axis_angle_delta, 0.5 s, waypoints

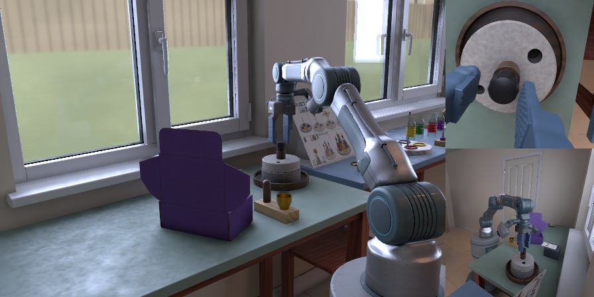R 732 -101 164, 0 0 -100, 4 -100 0, 41. Base. Camera -608 656 516, 91 -34 -24, -36 -93 -3

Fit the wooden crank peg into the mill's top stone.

position: -4.8 3.4 2.8; rotation: -0.09 -0.15 0.98 26.8
base: 0.0 0.0 0.0
